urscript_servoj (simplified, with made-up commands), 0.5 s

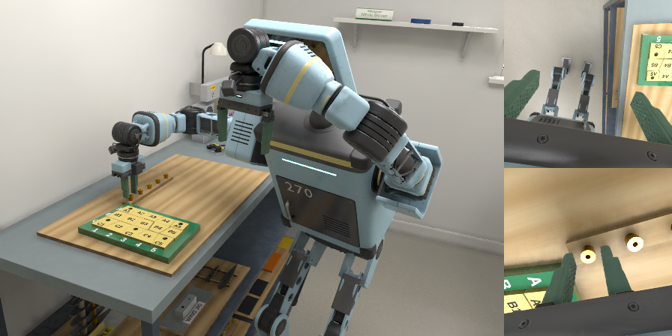R joints -41 77 72 110 -93 93 -94, 336 -573 894, 0 0 -100, -98 -20 0, 31. L joints 150 1 -73 69 -65 115 -102, 430 -35 1225, 1 0 -100, 0 -100 0, 110. Torso joints 380. Base. Camera 1133 492 1513, -76 -54 -37, -60 80 6
right: servoj([-0.7179, 1.3444, 1.2650, 1.9143, -1.6305, 1.6265, -1.6418])
right: rq_move(183)
left: servoj([2.6241, 0.0115, -1.2783, 1.1990, -1.1282, 2.0087, -1.7742])
left: rq_move(0)
set_torso([0.380])
set_base([0.000, 0.000, 0.0000])

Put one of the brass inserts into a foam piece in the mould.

right: servoj([-0.7233, 1.3435, 1.2490, 1.9132, -1.6369, 1.6061, -1.6428])
right: rq_move(195)
